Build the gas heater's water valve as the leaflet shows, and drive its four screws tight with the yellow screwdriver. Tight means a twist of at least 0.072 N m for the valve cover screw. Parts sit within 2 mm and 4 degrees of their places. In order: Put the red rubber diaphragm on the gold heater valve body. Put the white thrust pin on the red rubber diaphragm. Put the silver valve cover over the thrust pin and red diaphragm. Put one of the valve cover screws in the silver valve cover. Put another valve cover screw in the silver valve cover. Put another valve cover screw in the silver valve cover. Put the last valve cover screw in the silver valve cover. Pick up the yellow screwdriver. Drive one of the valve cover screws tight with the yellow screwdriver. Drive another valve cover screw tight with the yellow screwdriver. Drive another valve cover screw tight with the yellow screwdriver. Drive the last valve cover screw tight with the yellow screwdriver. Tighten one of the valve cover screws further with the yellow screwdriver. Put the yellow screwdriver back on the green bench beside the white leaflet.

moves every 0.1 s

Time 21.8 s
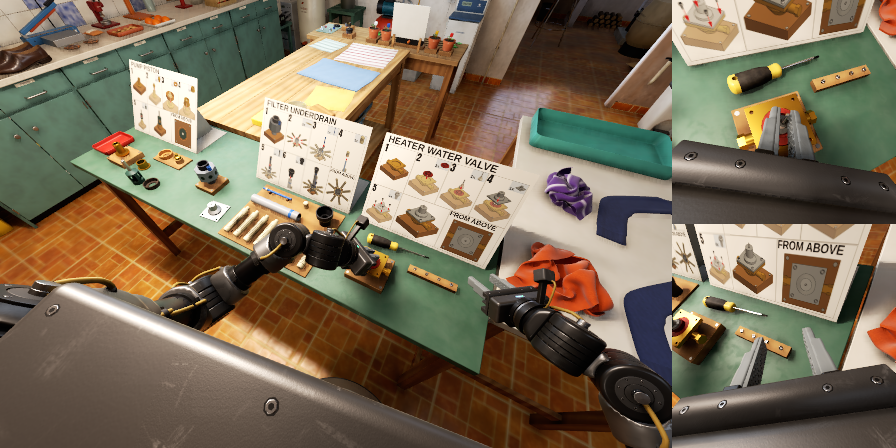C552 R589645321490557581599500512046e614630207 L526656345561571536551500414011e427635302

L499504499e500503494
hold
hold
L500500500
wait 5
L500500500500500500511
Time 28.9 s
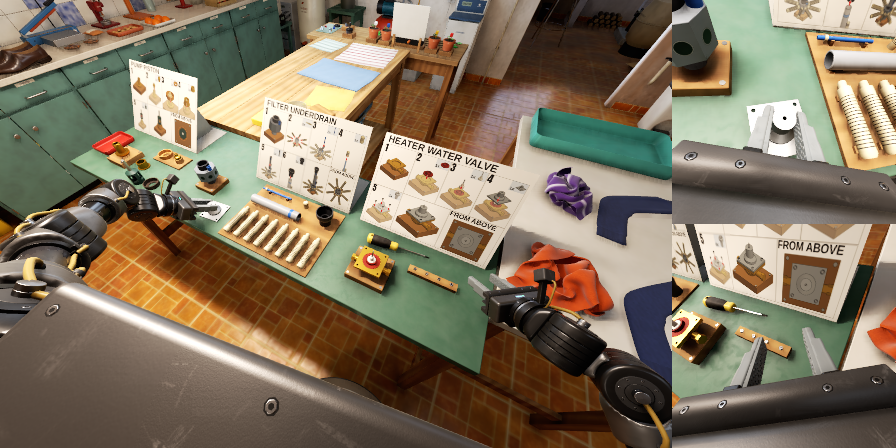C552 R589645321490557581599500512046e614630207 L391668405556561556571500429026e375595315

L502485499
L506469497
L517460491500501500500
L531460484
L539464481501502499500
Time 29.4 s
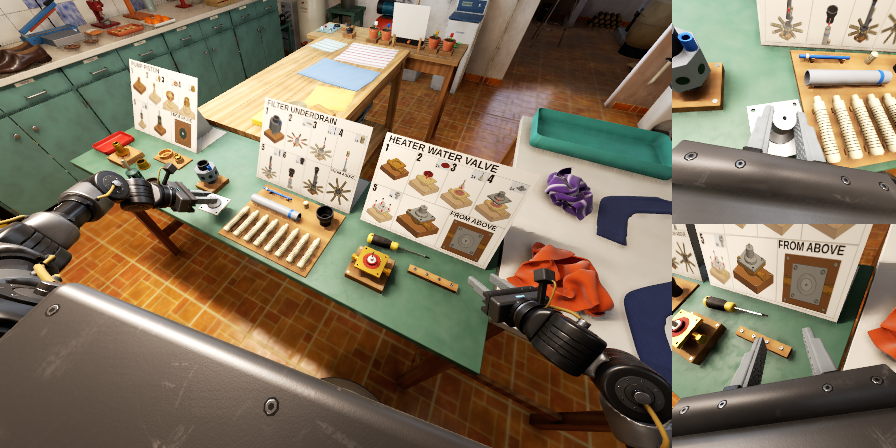C552 R589645321490557581599500512046e614630207 L396656403556562555570500429026e365592303

L543466480
L546471479500502499500e490496483
L547476478500503500500e494499488
L549482477e498504492
L550487476500502499500
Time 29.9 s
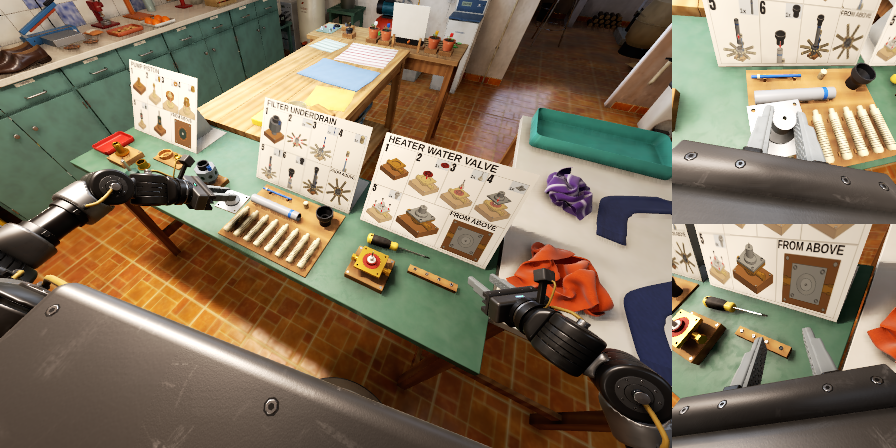C552 R589645321490557581599500512046e614630207 L422640390558561554568501427026e360590295

L552492476500502499500
L552496475
L552498475500502500500
L551499476
L552500475500502499500
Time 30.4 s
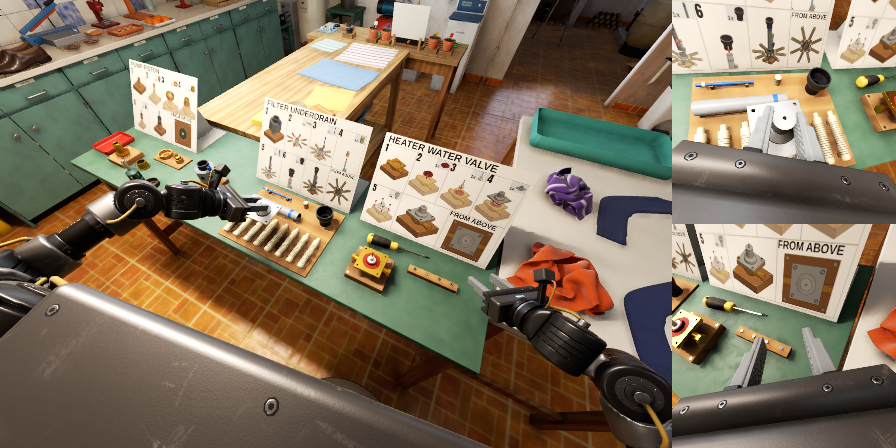C552 R589645321490557581599500512046e614630207 L449638377559561553566501425026e365599296

L552500475500503499500
L551500476e527527510
L551500476500502500500e531528511
L551499475500502500500e533527512
L550499475e536525512
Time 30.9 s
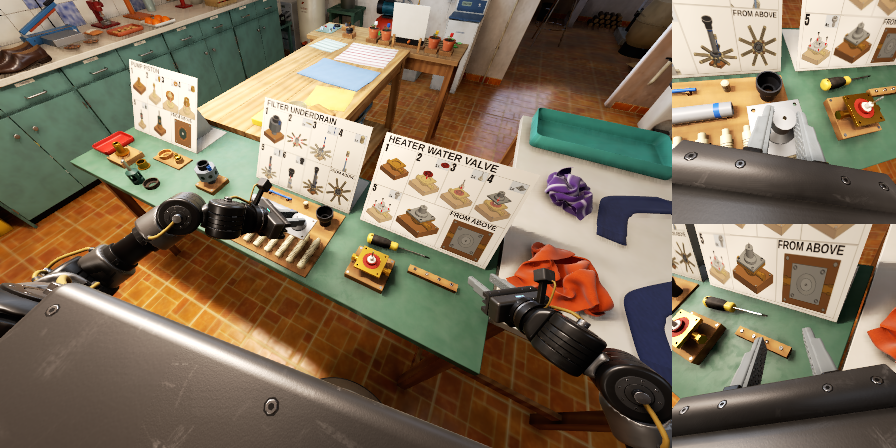C552 R589645321490557581599500512046e614630207 L476638364561561551563500423026e380613301

L545500478500502500500
L538500482
L530499486
L521499490
L511500494
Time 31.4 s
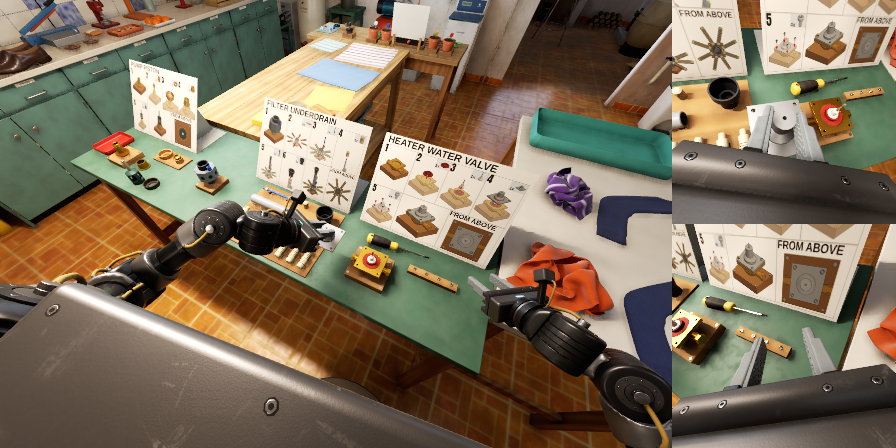C552 R589645321490557581599500512046e614630207 L494638355562561550562501422026e395622305

L504500497
hold
hold
L515498495
L531497490
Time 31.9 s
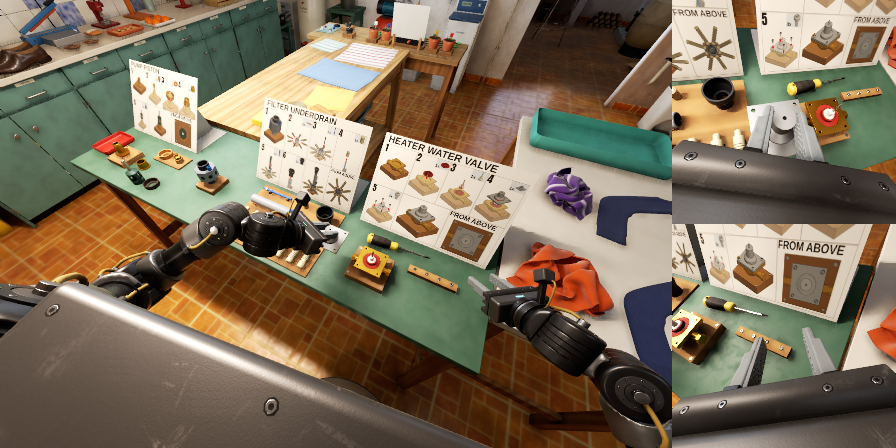C552 R589645321490557581599500512046e614630207 L496638354562561550562500422026e398623306

L544497486
L549497485
L545496485
L538497487
L527502490
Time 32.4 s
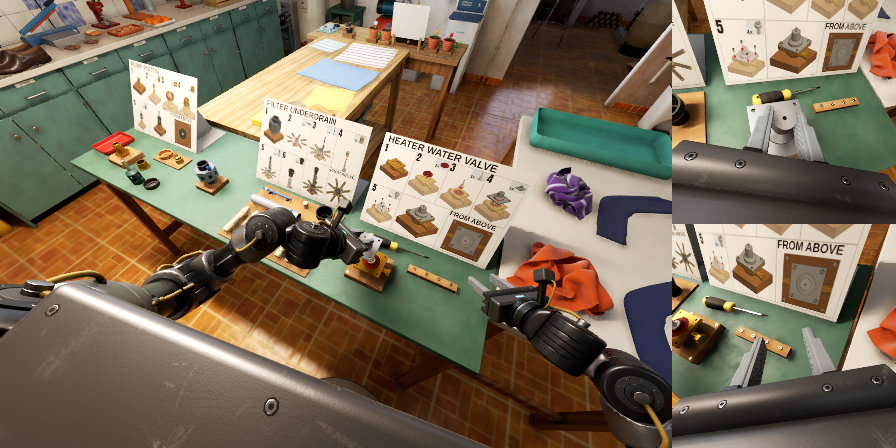C552 R589645321490557581599500512046e614630207 L521636346562561550562500422026e421629310

L518505494
L508504497
hold
hold
hold
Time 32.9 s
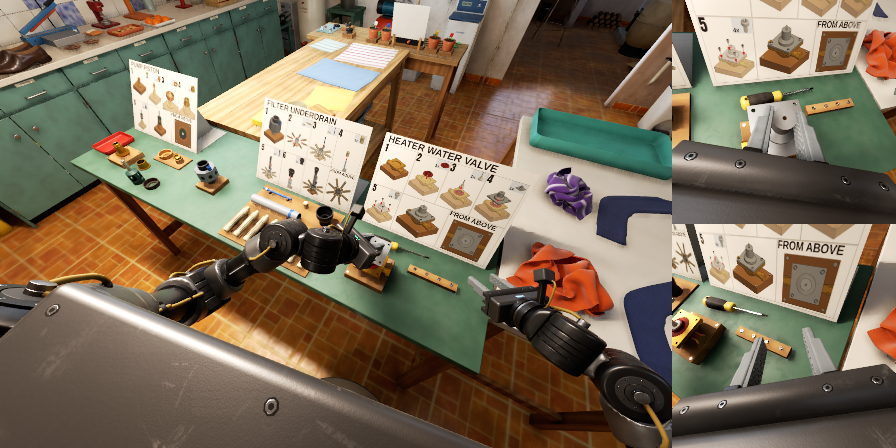C552 R589645321490557581599500512046e614630207 L526638344562561549562500422026e425632307

hold
L500501499
L501504500
L501505500
L500505500
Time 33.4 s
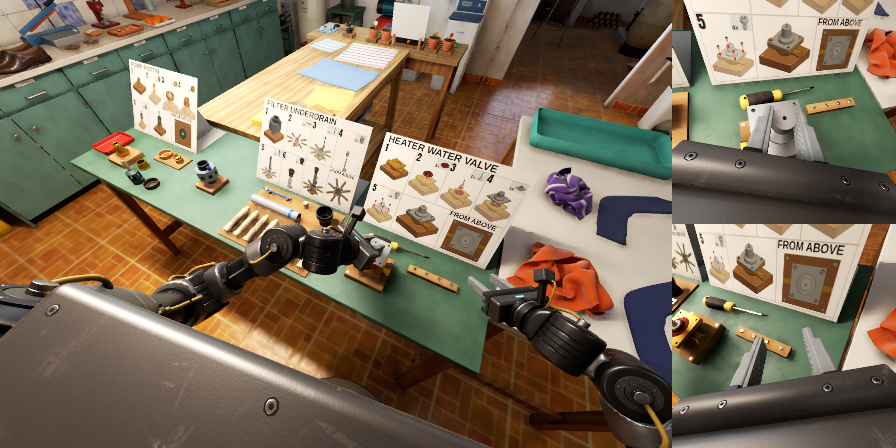C552 R589645321490557581599500512046e614630207 L526640344562561549562500422026e424633305

L499505500e497504492
L499505500e498504491
L500505500
L500506499
L499506500
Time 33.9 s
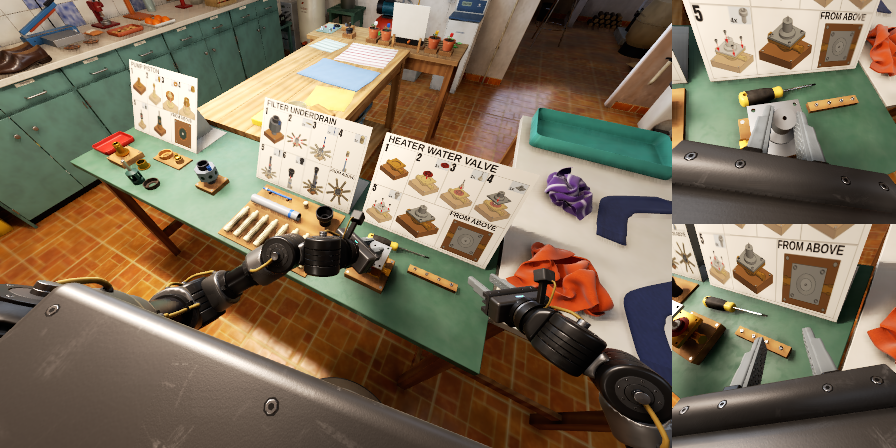C552 R589645321490557581599500512046e614630207 L526643344562561549562500422026e423635301

L499505500
L500505500
L500505499
L500505500
L499505500
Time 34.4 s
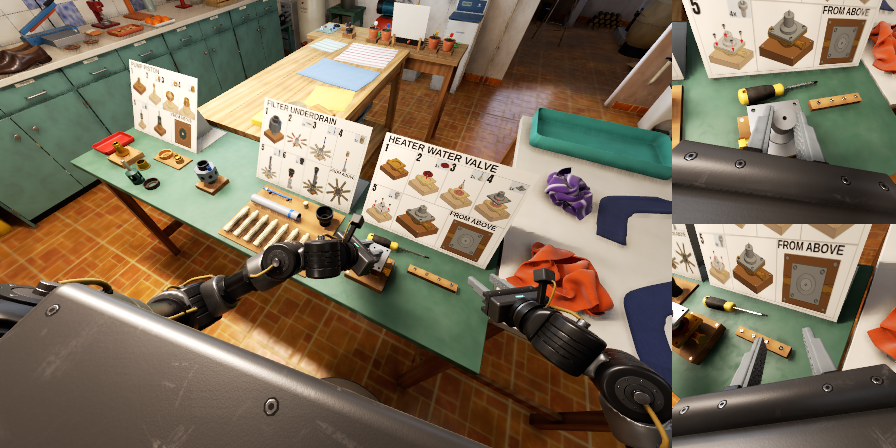C552 R589645321490557581599500512046e614630207 L526646344562561549562500422026e421635299

L499506500
L500505500
L501505500
L500505499
L499505499
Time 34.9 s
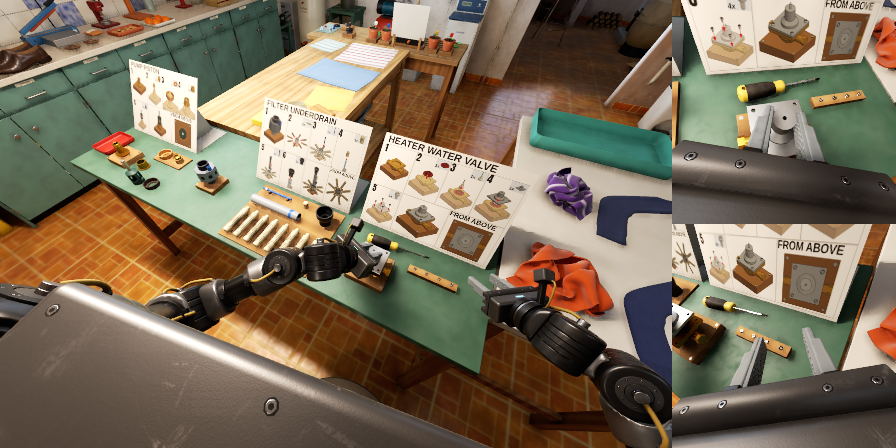C552 R589645321490557581599500512046e614630207 L526649344562561549562500422026e420636298

L499506500
L500506500
L500505500
L500505500
L500505500
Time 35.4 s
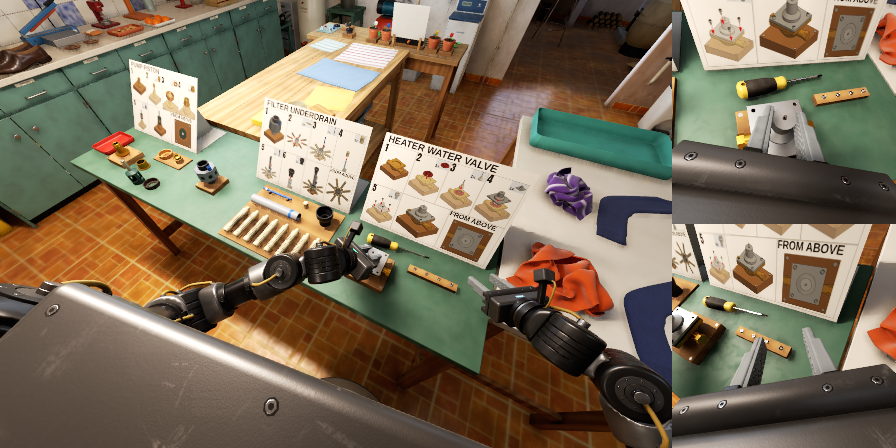C552 R589645321490557581599500512046e614630207 L526652344562561549562500422026e419636296

L500505500e501502495
hold
L500500500
hold
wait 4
L500500499
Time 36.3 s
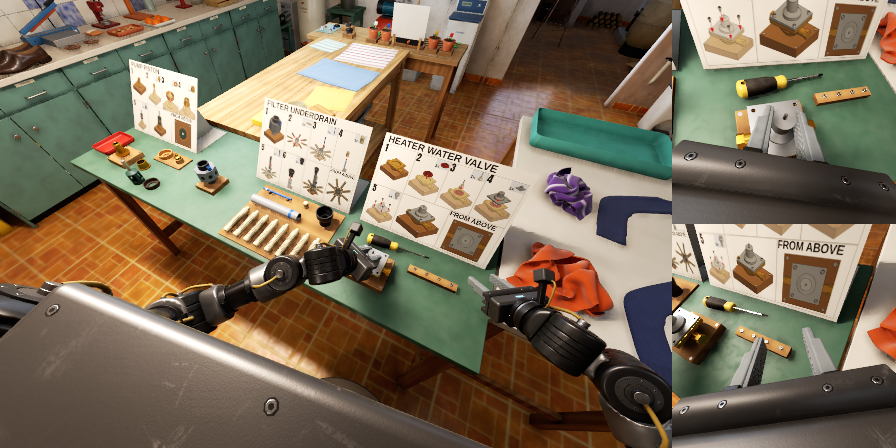C552 R589645321490557581599500512046e614630207 L526653345562561549562500422026e420637295

hold
hold
L500500499
hold
hold
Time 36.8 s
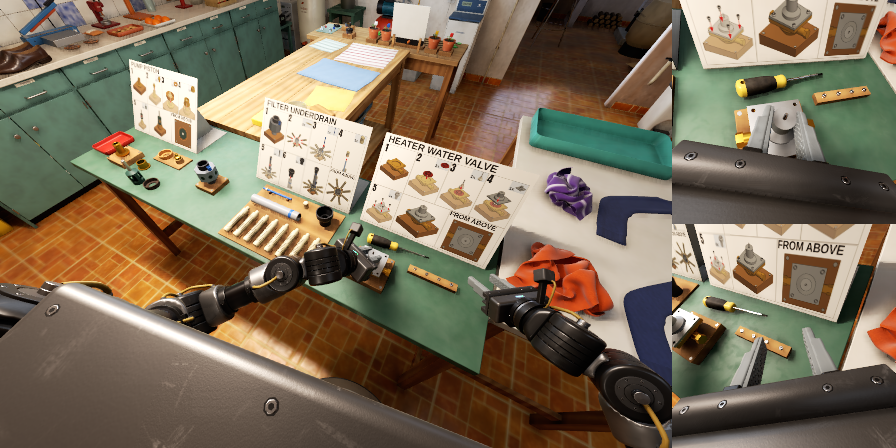C552 R589645321490557581599500512046e614630207 L526653344562561549562500422026e420637295

hold
L500500500500500500515
L500500500500500500514
hold
hold
R498501501499499499497 L499498499
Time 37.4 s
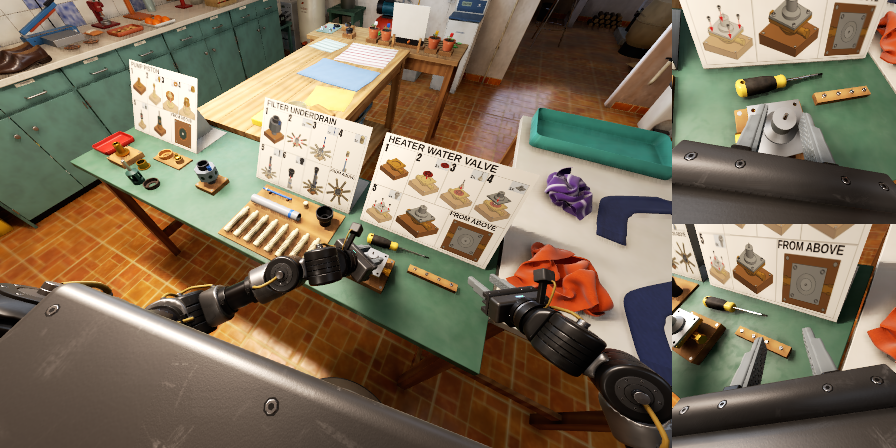C552 R589645321490557581599500512046e614630207 L526653344562561549562500422040e420637295

R490506506493495493500 L494488495
R482511513486490487494 L486478492
R477516518481486483500 L476476497500499500500
R475518519479483481494 L468481503500498500505
R476515518479482483500e507458598 L465489508500498499500
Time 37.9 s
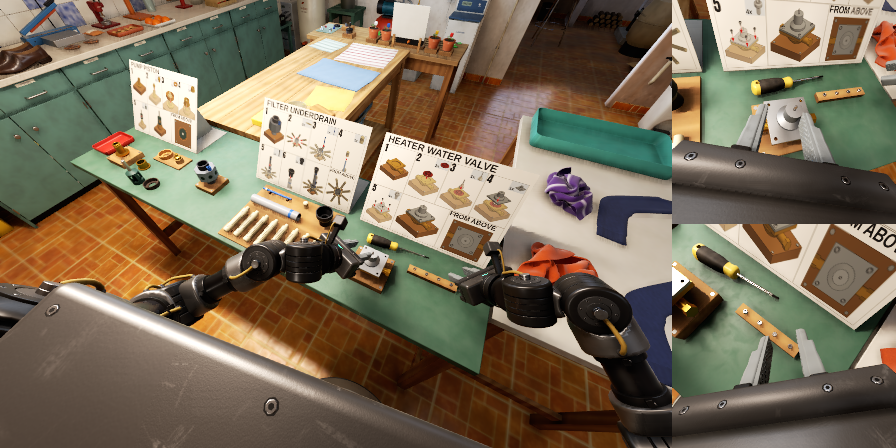C552 R577652329492580560591482537031e619622239 L515643343561560551564500423040e412633299

R479512515480483486500e511443588 L464497513500498499500
R482512512481484488494e505439577 L465501515500497499500
R480514513479481488500e489442573 L461502518501497499500
R476515516476478489496e470446572 L454503521501496499500
R475513517477478491500e459456562 L453503522501496499500
